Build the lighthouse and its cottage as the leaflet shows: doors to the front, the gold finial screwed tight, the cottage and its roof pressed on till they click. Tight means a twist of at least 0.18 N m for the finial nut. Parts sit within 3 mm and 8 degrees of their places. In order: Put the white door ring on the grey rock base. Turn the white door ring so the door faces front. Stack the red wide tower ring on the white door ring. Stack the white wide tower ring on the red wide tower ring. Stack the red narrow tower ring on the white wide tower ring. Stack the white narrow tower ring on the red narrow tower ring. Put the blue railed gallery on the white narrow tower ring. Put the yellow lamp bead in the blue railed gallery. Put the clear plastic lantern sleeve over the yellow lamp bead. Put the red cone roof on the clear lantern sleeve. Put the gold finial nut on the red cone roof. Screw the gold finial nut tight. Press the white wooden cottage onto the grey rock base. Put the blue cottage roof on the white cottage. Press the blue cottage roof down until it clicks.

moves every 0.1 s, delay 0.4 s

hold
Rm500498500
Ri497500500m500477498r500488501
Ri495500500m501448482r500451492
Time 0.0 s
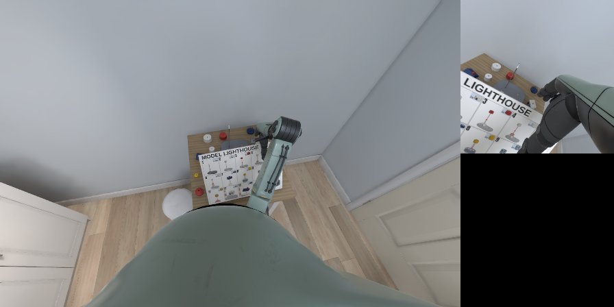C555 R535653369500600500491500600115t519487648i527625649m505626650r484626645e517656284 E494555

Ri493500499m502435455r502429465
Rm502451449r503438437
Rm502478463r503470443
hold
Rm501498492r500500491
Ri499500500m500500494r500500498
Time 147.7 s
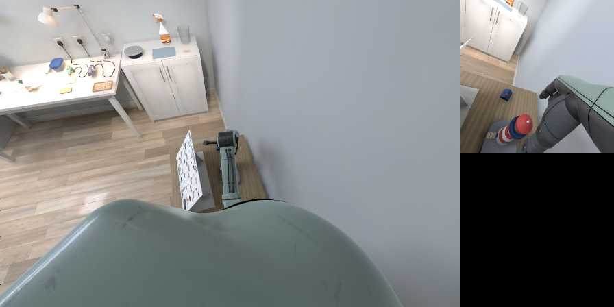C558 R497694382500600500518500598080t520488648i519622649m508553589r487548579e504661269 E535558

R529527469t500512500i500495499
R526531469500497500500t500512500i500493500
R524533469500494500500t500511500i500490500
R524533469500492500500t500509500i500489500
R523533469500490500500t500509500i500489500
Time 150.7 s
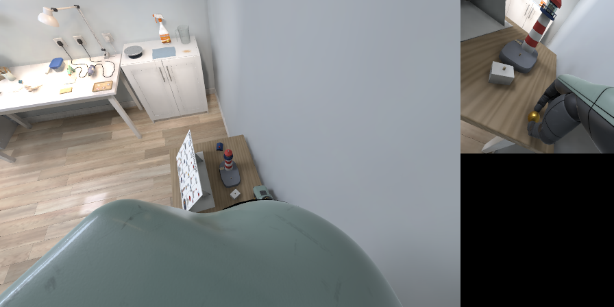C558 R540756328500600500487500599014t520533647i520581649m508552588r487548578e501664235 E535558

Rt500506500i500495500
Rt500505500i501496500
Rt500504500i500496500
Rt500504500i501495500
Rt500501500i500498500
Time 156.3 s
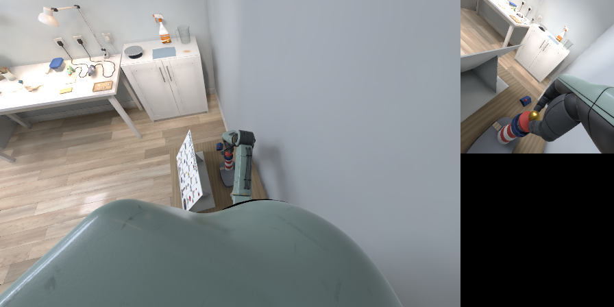C558 R498699382499600500471500596009t518537648i521576650m509554575r487551567e508661271 E535558

R500500499500531499500t503515496
R500500500500529499500
R500500500500519500500
hold
hold
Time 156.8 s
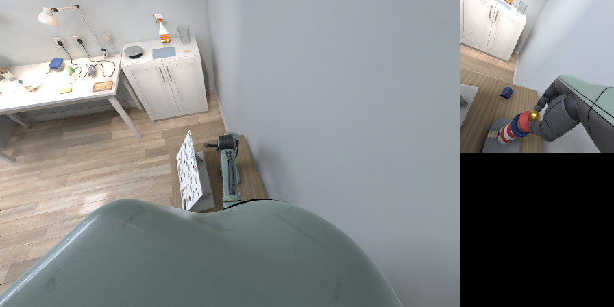C558 R498699382500600500531500595009t518538648i521576650m509554575r487551567e503661269 E535558

Rt502514496m500500501
Rt500502499i500498499m500500502r500499502
Rt499495500i500505500m500500503r500499503
Rt496496500i504504500m500500503r500499503
Rt490499500i510501500m500500503r500500503
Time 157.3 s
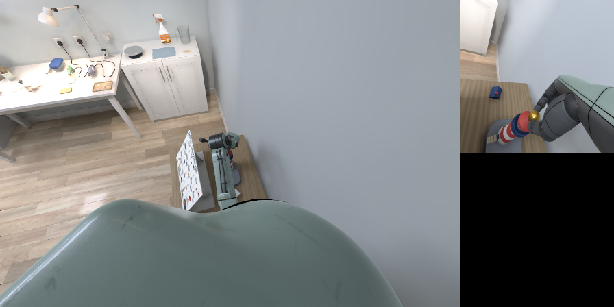C558 R497699382500600500546500589009t519537648i521576650m509554575r487551567e502661270 E535558

Rt485505500i515495500m500500503
Rt485509500i514492500r500500502
Rt493510500i507491500m500500502
Rt503512499i499489498r500499502
Rt511514498i493486496
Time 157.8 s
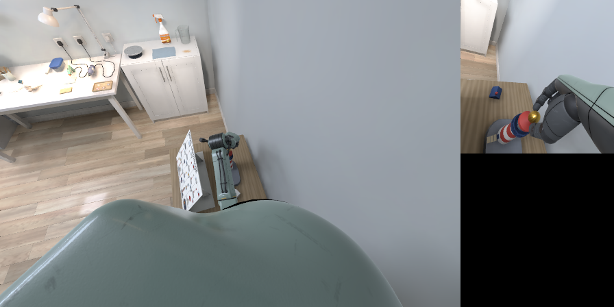C558 R498699382500600500546500589013t509535648i530579650m509554580r487550571e502661270 E535558

Rt512513498i493486496m500500501r500500501
Rt513508500i494491497
Rt513508499
Rt514508499i494491496r500500501
Rt514509497i493490495m500500501
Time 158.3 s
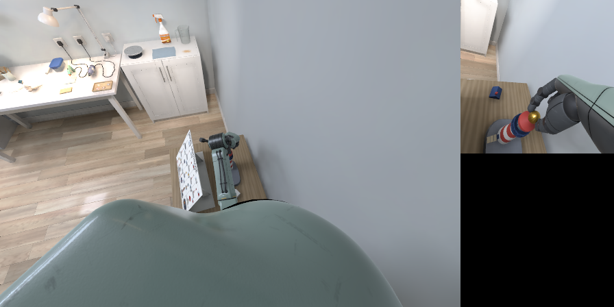C558 R497699382500600500546500589000t504545648i535569649m509553582r487549574e502661270 E535558

Rt514511496i493490495
Rt514512496i493489495
Rt514514495i495487495
R500500499i496487495
Rt510516495i498486496
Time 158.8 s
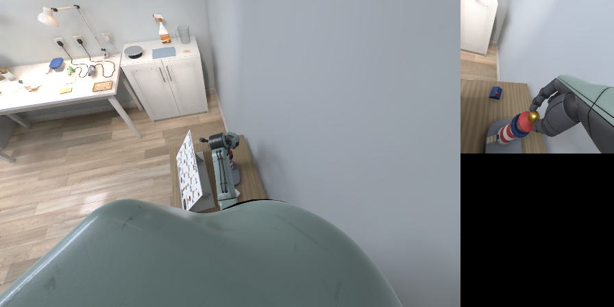C558 R498699382500600500546500589005t510540649i529574650m509553583r487550574e502661270 E535558

Rt502498500i498502500
Rt500495500i500505500
Rt497496500i502504500
Rt492499500i507501500
Rt486504500i513496500
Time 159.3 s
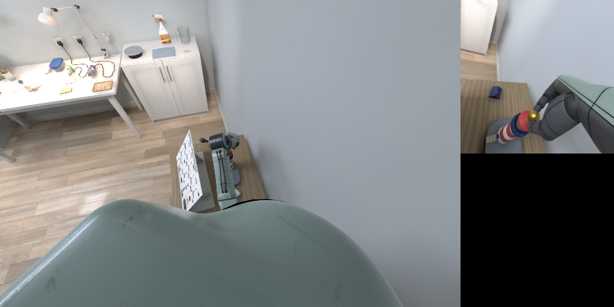C558 R498699382500600500546500589009t519537649i521577650m509553583r487550574e502661270 E535558

Rt485508500i515492500
Rt489509499i510491499
Rt499510499i502490499
Rt508513499i495488497
Rt512514498i492486496
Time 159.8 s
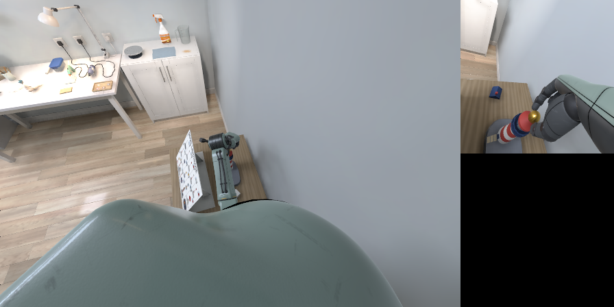C558 R498699382500600500546500589010t506537649i534577650m509554583r487550574e502661270 E535558

Rt513508500i494490497
Rt513508499
Ri494490496
Rt513509497
Rt514510497i493489495
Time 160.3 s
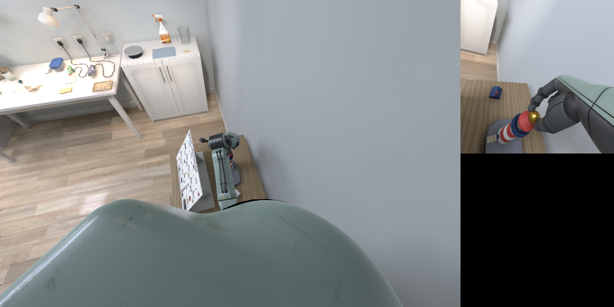C558 R498699382500600500546500589000t504545648i534570650m509554583r487550574e502661270 E535558

Rt514511496i493489495
Rt514513496i494488495
Rt513514495i495487495
hold
Rt503499499i497501499
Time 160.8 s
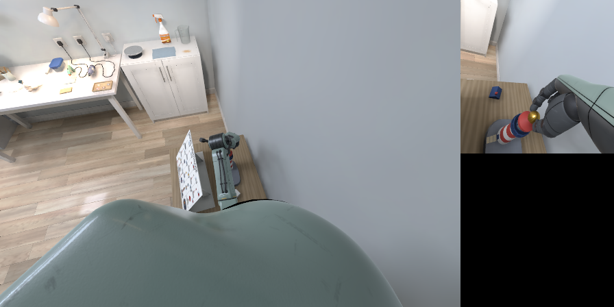C558 R498699382500600500546500589006t511539649i528574650m509554583r487550574e502661270 E535558

Rt500496500i499504500
Rt499496500i500504500
Rt495498500i505502500
Rt489501500i511498500
Rt484506500i515494500
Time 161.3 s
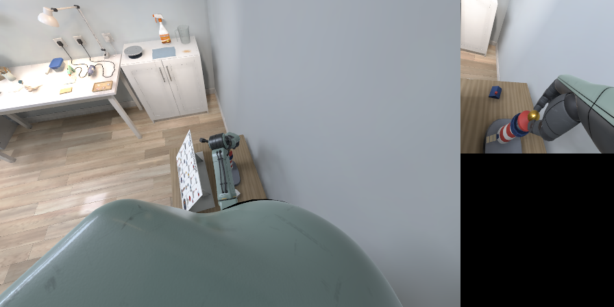C558 R498699382500600500546500589011t519536649i521578650m509554583r487550574e502661270 E535558

Rt486509500i513492500
Rt494510499i505491499
Rt505513499i497489498
Rt512514498i493486496
R500500500t514508500i494489497
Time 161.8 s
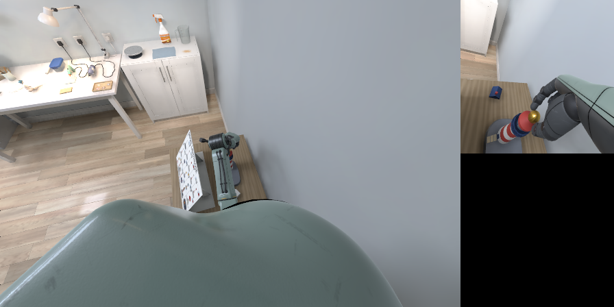C558 R498699382500600500546500589008t503538649i536575650m509554583r487550574e502661270 E535558

Rt513507499
Ri494490496
Rt513508498i493490496
Rt514510497i493490495
Rt514511496i493489495
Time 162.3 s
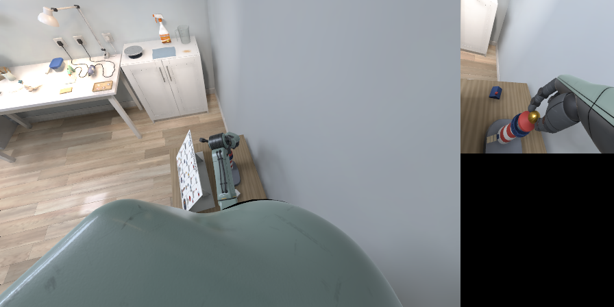C558 R498699382500600500546500589000t506544649i535570650m509554583r487550574e502661270 E535558

Rt514512496i494488495
Rt513514495i495487495
Rt512515495i497486495
Rt504500499i497501499
Rt502497500i499503500
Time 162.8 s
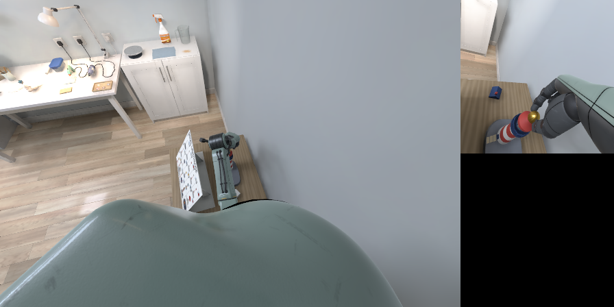C558 R498699382500600500546500589007t512539649i526575650m509554583r487550574e502661270 E535558

Rt500495500i499505500
Rt497497500i502503500
Rt491500500i508500500
Rt486505500i514495500
Rt485509500i515492500
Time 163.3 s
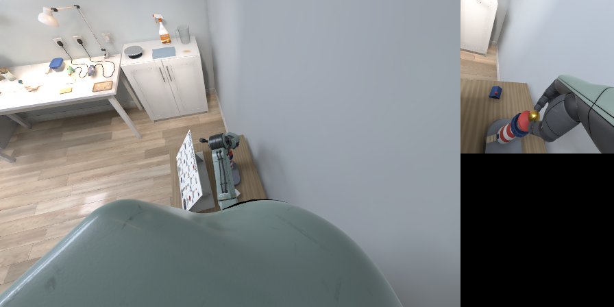C558 R498699382500600500546500589013t519535649i521579650m509554583r487550574e502661270 E535558

Rt491509500i509491500
Rt501511499i500490498
Rt510514498i494487496
Rt512514498i492486496
R500500500t512508499i494490497
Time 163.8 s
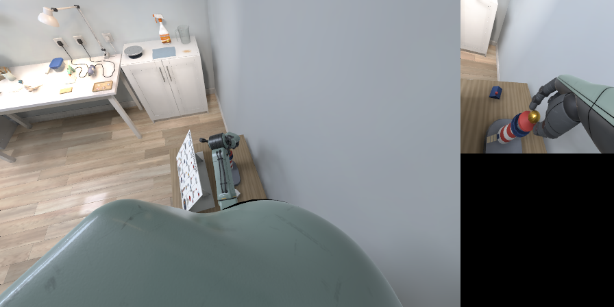C558 R498699382500600500546500589005t501540649i538574650m509554583r487550574e502661270 E535558

Rt513507499
Rt514508498i495491496
Rt514509497i494490495
Rt514511496i493490495
Rt514512496i493489495
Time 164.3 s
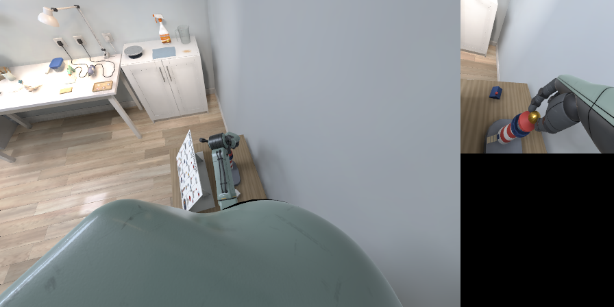C558 R498699382500600500546500589000t505544649i534570650m509554583r487550574e502661270 E535558

Rt513513496i494488496
Rt512515495
Ri498486496
Rt503498500i498502500
Rt501495500i499504500
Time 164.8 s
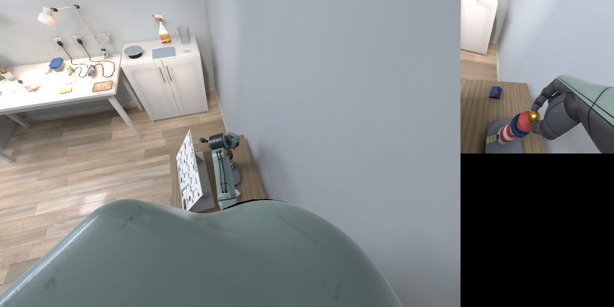C558 R498699382500600500546500589007t514538649i525576650m509554583r487550574e502661270 E535558

Rt499496500i501505500
Rt494498500i506502500
Rt488503500i512497500
Rt484508500i515493500
Rt488510499i511491499
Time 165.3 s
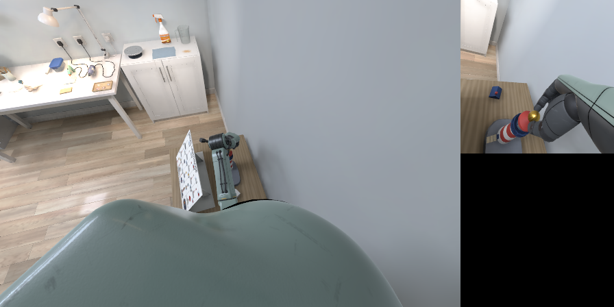C558 R498699382500600500546500589014t518534649i521580650m509554583r487550574e502661270 E535558

Rt496510499i503491499
Rt506512499i496488497
Rt512514498i493486496
Rt513508500i494490497
Rt513508499
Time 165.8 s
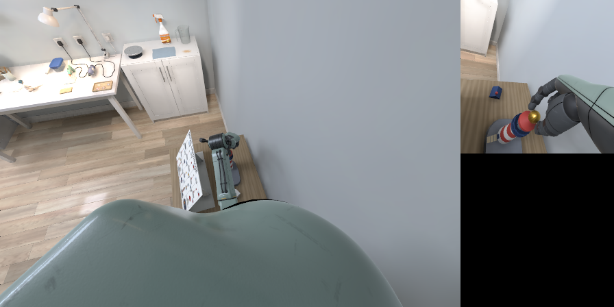C558 R498699382500600500546500589001t502543648i537572649m509554583r487550574e502661270 E535558

Rt513508499i494490496
Rt513509498i494490496
Rt514510497i494490495
Rt514511496i493489495
Rt514513495i494488495
